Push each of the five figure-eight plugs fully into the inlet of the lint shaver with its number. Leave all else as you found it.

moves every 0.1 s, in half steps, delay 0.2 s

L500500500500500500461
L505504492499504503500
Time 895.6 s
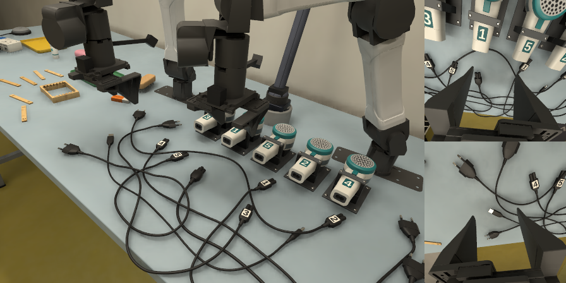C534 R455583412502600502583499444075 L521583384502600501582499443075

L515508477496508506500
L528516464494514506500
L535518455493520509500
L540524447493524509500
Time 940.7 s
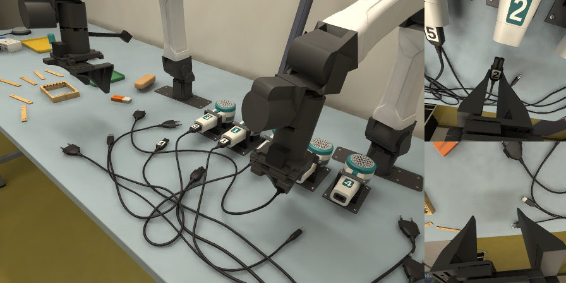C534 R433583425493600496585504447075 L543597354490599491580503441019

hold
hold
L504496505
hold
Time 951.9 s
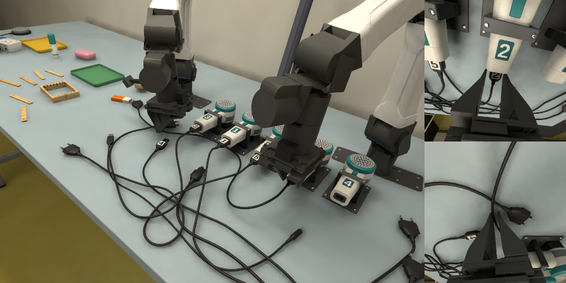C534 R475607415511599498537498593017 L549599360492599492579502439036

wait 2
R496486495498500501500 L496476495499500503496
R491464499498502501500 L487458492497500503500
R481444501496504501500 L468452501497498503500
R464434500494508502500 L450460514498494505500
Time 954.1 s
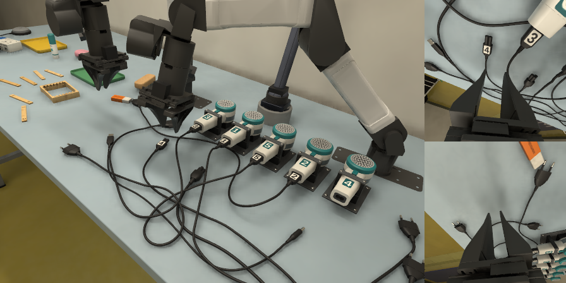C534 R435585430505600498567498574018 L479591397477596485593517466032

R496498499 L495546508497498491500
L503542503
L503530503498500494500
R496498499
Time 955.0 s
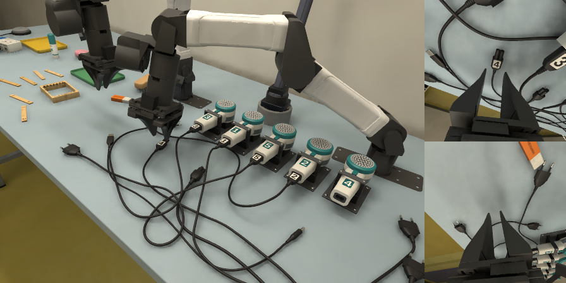C534 R435585430505600498567498574018 L477599397481597484594513468032

L500540500502500493500
L497516499502500499500
L491488499502500506500
L497484499
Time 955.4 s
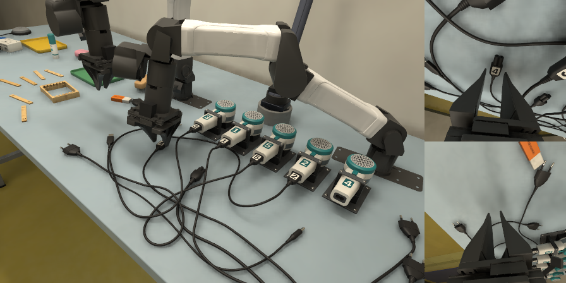C534 R435585430505600498567498574018 L476603398483597485594511468032

hold
L497484499
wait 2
L502510499501500497500
L506530500502500493500
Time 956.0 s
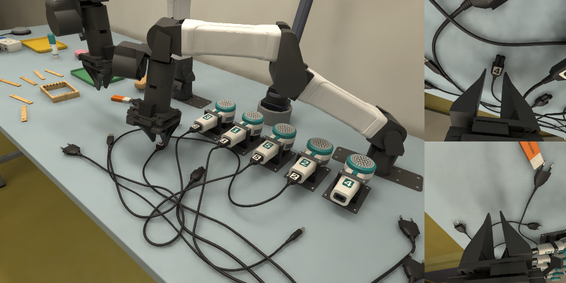C534 R435585430505600498567498574018 L476602398482597485594512468032

L508534497
L506532498502500493500
L508526497
hold
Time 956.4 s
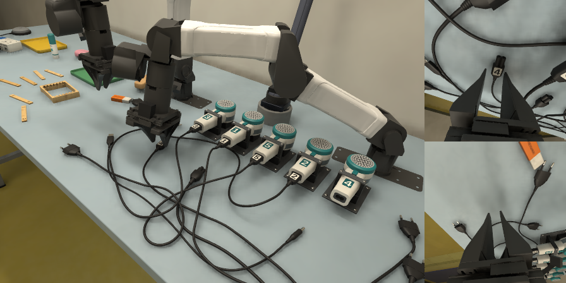C534 R435585430505600498567498574018 L476605398484597485594511468032

hold
L506518498501500496468
hold
hold
hold
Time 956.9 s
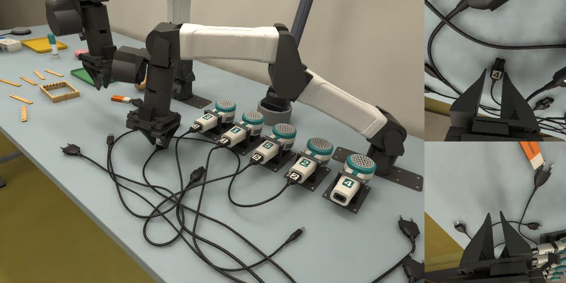C534 R435585430505600498567498574018 L477605397485598484594509468019

L500510500
L494484500502500506500
L489456498502498512500
L489444500502498512500
L493442498
L497458499502500506500
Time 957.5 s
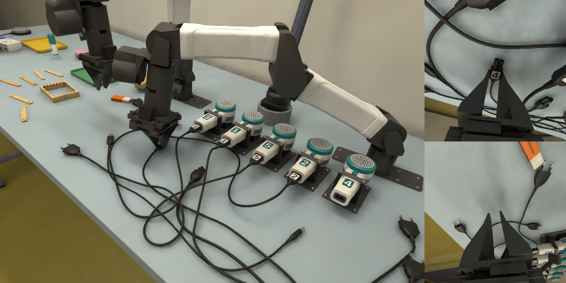C534 R435585430505600498567498574018 L476603397483597484594511468019

L497490499503500501500
L504508499
L501508497501500497500
hold
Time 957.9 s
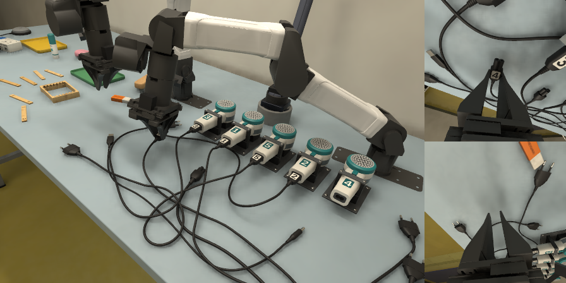C534 R435585430505600498567498574018 L476598397482597485594513468019

hold
L505474496501500502500
L512446493500502506500
L524430483502504510500
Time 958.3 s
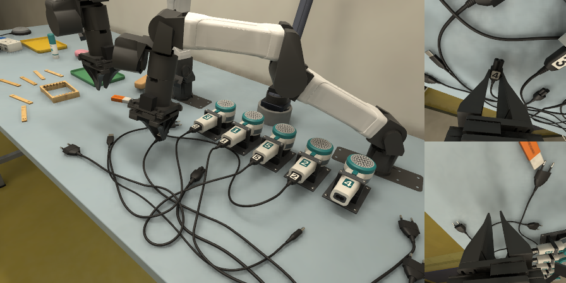C534 R435585430505600498567498574018 L477598397482597485594512468019

L536426470500506513500
L556442450500508511500
L577466436498510507500
L595490427498512501500
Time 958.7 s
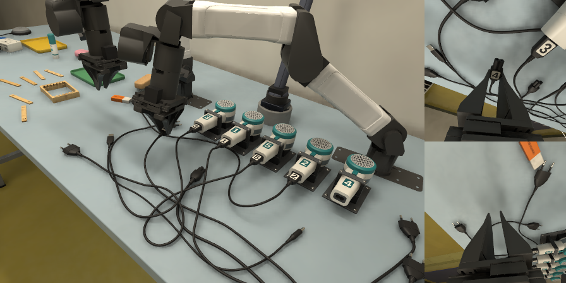C534 R435585430505600498567498574018 L482590394479597485593515466019

L601498427497512497500
L604502428499512496500
L604500428499512496500
L601498427497512499500
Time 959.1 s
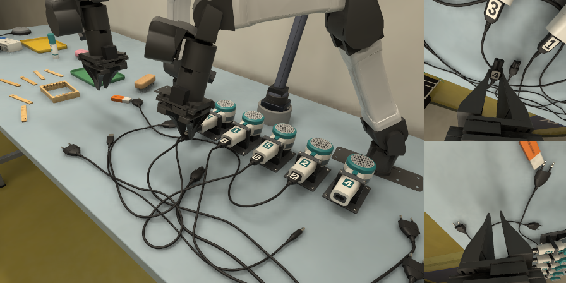C534 R435585430505600498567498574018 L498589380478596485590514459019

L597498428496514501500
L597500428498514501500
L597500428497512499500
L597500428497512499500
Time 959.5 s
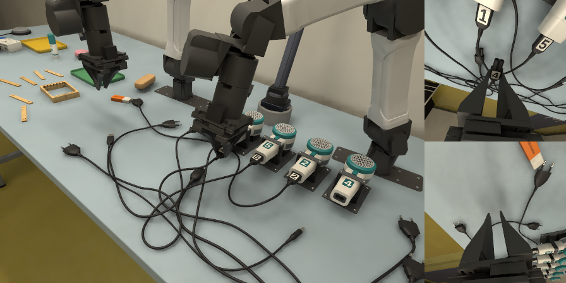C534 R435585430505600498567498574018 L517590367479597485587511451019

L600498430497512499500
L603500431497512499500
L599502432496512499500
L591510441497510499500
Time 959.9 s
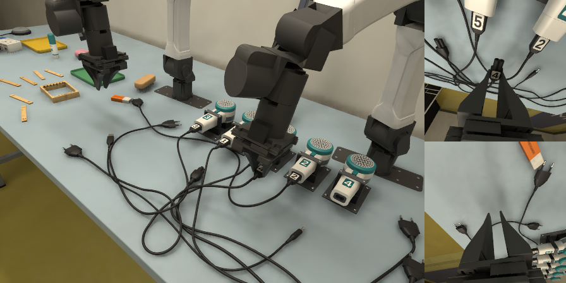C534 R435585430505600498567498574018 L535591353480597485583509445019

L581518447497510499500
L568524458497508499500
L553524470
L541518485499502498500
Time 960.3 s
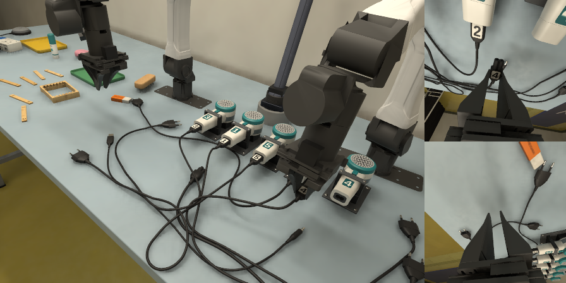C534 R435585430505600498567498574018 L551593342480597485579507439019

L533512497501500497500
L525506504501498497500
L521504505
L517502505
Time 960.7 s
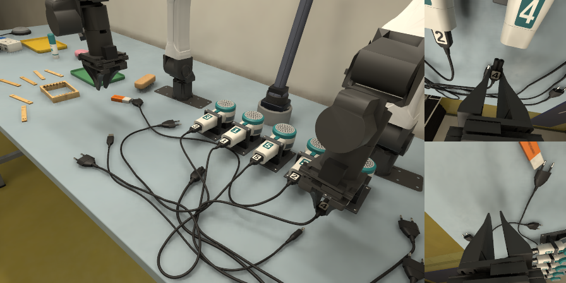C534 R435585430505600498567498574018 L558597340481597486578506438019

L514500503
L511500502
hold
hold
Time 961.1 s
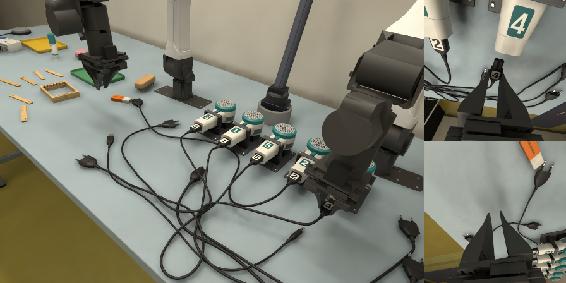C534 R434585430505600498567498574018 L560597341482597486579506438019

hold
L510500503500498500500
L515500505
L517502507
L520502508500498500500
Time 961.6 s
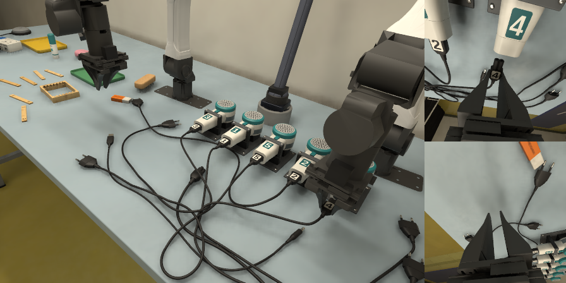C534 R434585430505600498567498574018 L560597341482597486579506439019

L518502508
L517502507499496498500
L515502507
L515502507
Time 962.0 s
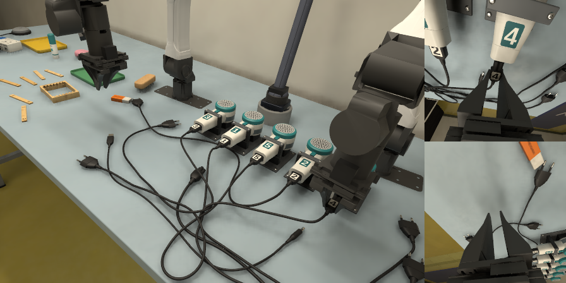C534 R434585430505600498567498574018 L563598342482597486579506439019

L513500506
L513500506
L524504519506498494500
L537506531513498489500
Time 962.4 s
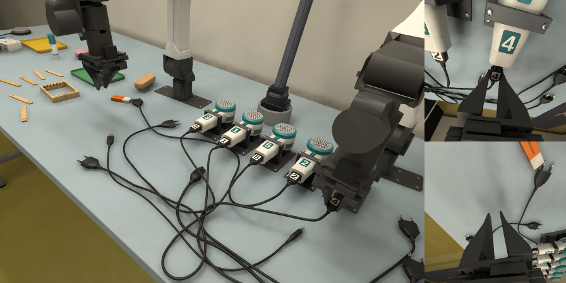C534 R434585430505600498567498574018 L563598343482597485579506440019

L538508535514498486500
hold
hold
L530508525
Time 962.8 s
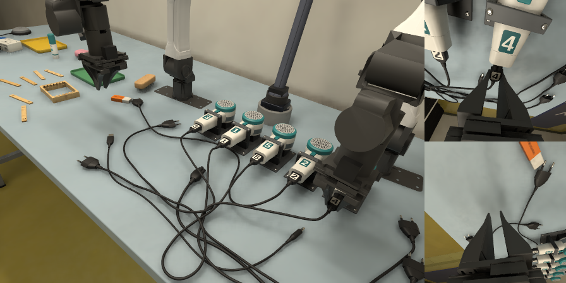C534 R434585430505600498567498574018 L564597344481597486580506440019

L526510520
L526510520514498486500
L528512518514498484500
L530510517
L530508519512498485500
L534506530516498486500
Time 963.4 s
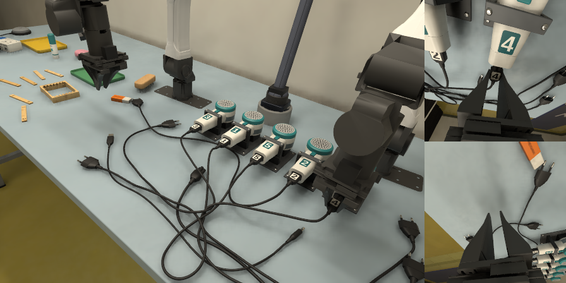C534 R434585430505600498567498574018 L564599343483598487580506440019

L538506541520498484500
L539506543
L540506541519500482500
L540506541
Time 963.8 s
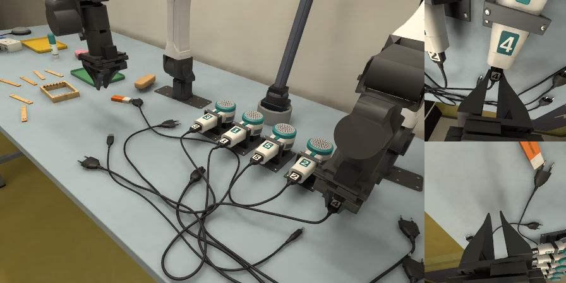C534 R434585430505600498567498574018 L564599344483598488580507440019

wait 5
L557506564522500479500
L578506586525502474500
L595506604533502467500
L616504626548502455500
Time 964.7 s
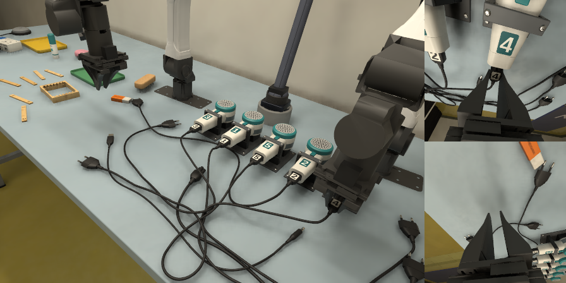C534 R434585430505600498567498574018 L566599346484598489580506440019

L640498651564502441500
L664490677577502430500
L686476703588502419500
L703462726599502411500
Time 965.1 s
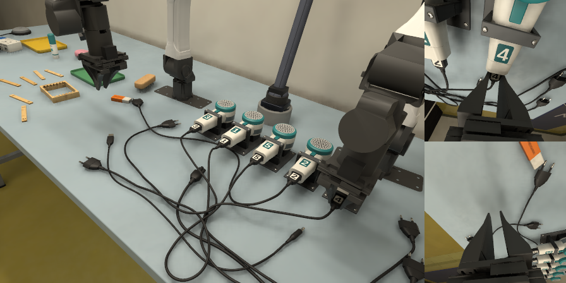C534 R434585430505600498567498574018 L567599347484598488580506440019

L709456730603502407500
L707454729603502407500
L687462711595502415500
L666474687583502423500
L646486668574504433500
L629494649564502441500
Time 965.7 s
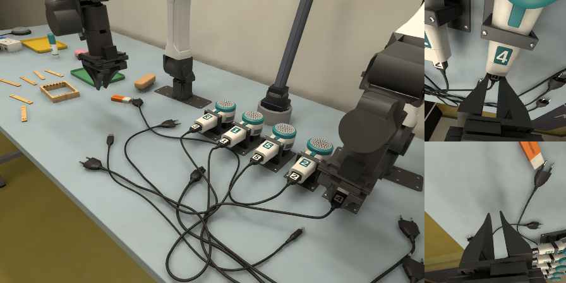C534 R434585430505600498567498574018 L567599347484598488579506439019

L610498626554502450500
L589502604544500458500
L567504580535500468500
L546504556524500478500
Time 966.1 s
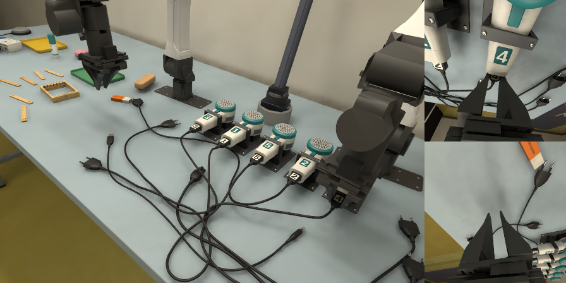C534 R434585430505600498567498574018 L567598347484598487579505439019

L525502534514500486500
L506500511505500496500
L487492488495500504500
L476486475489500510500
L486490484494500506500
L497494499500500500500
L501496502502500499500
hold
hold
L499494503500500500517
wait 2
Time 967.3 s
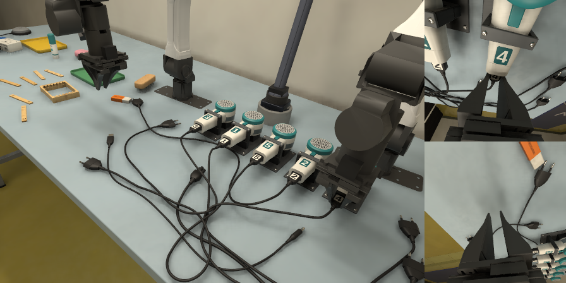C534 R434585430505600498567498574018 L566598346483598486579505439021

hold
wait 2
L496480495
L492462490501500502500
L486444484
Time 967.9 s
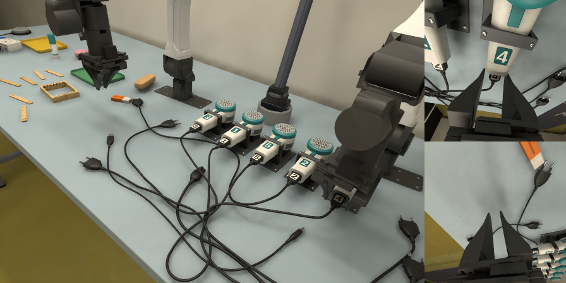C534 R434585430505600498567498574018 L566598346484598486579505439036

L485436482
L486434479
L487438481502500499500
L488450483
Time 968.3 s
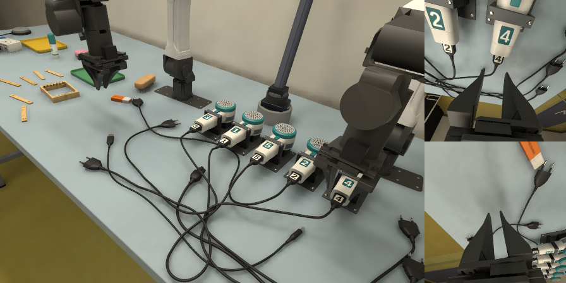C534 R434585430505600498567498574018 L564587343483597486579505439036

L489462487
L493478492
hold
hold
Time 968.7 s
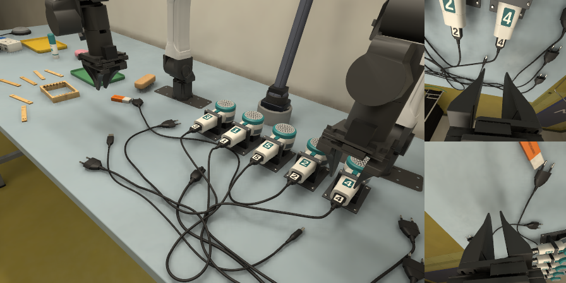C534 R434585430505600498567498574018 L562580341483598486579505439036

hold
hold
hold
hold
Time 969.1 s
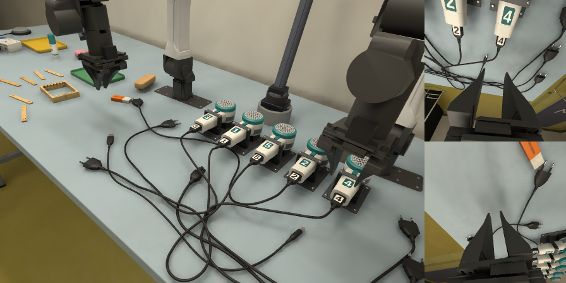C534 R434585430505600498567498574018 L562579341483598486579505439036

hold
hold
hold
hold
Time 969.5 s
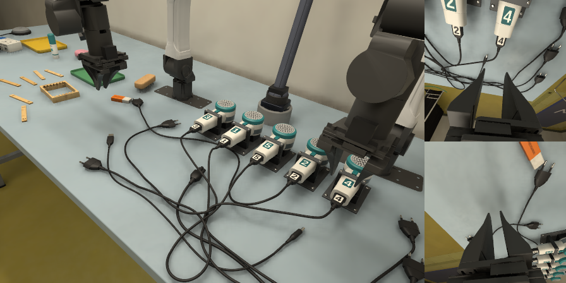C534 R434585430505600498567498574018 L562579341483598486579505439036

done
